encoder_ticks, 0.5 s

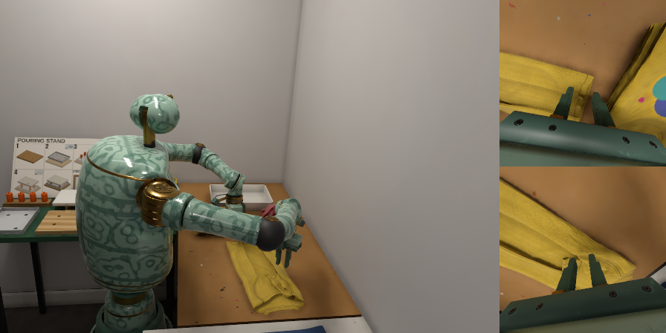R joints 92 38 -97 94 -125 95 -10, 516 -194 75, 0 0 -100, 62 -79 0, 23. L joints 85 32 -92 110 107 -94 100, 424 80 72, -2 -12 -99, 13 99 -12, 34. Torso joints 297. Base. Camera -102 -1266 878, 37 86 -34, 93 -37 7
3094,2485,945,3117,627,3128,1931,23,3020,2408,997,3304,3261,974,3190,34,297,0,0,2048

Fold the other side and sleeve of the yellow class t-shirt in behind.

3058,2480,973,3104,594,3135,2138,26,3020,2408,997,3304,3261,974,3190,34,297,0,0,2048
